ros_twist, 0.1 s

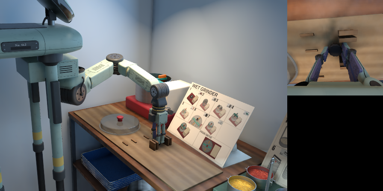R 582 -201 801, 0 -1 -100, -5 -100 1, 38. Base. Camera -265 -1237 1479, 56 76 -33, 82 -58 4

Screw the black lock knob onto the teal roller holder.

twist: {linear: {x: -0.001, y: 0.000, z: 0.121}, angular: {x: 0.00, y: 0.00, z: 0.00}}
gripper: {position: 0.028}
cmd_vel: {linear: {x: 0.000, y: 0.000}, angular: {z: 0.00}}
